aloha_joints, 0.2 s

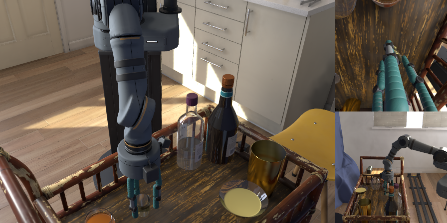R joints 5 -20 69 84 -7 31 6, 623 94 721, 0 1 -100, 0 -100 -1, 55. Torso joints 760. Base. Camera 1207 162 1410, -83 0 -56, 0 100 0
[0.092, -0.349, 1.204, 1.459, -0.126, 0.548, 0.107, 0.43, 0.760, 0.000, 0.000, 0.000]

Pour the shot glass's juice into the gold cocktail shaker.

[0.094, -0.351, 1.181, 1.474, -0.128, 0.556, 0.105, 0.54, 0.760, 0.000, 0.000, 0.000]
